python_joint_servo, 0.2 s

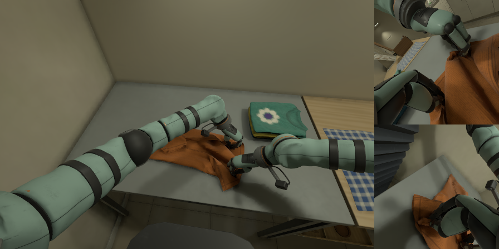R joints 69 62 -94 114 89 -29 -12, 376 -124 29, 0 0 -100, 14 99 0, 0, tips 14 40 101, 19 47 105, 5 46 104. L joints 64 2 -48 45 101 -78 -43, 488 -106 18, 0 0 -100, 22 98 0, 0, tips 12 -39 102, 18 -45 104, 6 -45 104. Torso joints 274. Base. Head 8 46. Camera 121 10 596, 62 10 -78, 14 -99 -1
right.servo_j([1.198, 1.080, -1.639, 1.983, 1.558, -0.512, -0.214])
right.gripper.move(0.000)
right.move_thumb(0.014, 0.040, 0.101)
right.move_index(0.019, 0.047, 0.105)
right.move_middle(0.005, 0.046, 0.104)
left.servo_j([1.112, 0.040, -0.837, 0.792, 1.757, -1.369, -0.750])
left.gripper.move(0.000)
left.move_thumb(0.012, -0.039, 0.102)
left.move_index(0.018, -0.045, 0.104)
left.move_middle(0.006, -0.045, 0.104)
torso.move(0.274)
base.move(0.000, 0.000, 0.000)
head.move(0.139, 0.803)

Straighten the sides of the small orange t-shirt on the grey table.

right.servo_j([1.198, 1.080, -1.639, 1.983, 1.557, -0.512, -0.213])
right.move_thumb(0.018, 0.066, 0.084)
right.move_index(0.016, 0.023, 0.091)
right.move_middle(0.004, 0.036, 0.099)
left.servo_j([1.115, 0.058, -0.837, 0.840, 1.746, -1.359, -0.689])
left.move_thumb(0.018, -0.066, 0.084)
left.move_index(0.016, -0.024, 0.092)
left.move_middle(0.005, -0.034, 0.098)
head.move(0.138, 0.803)
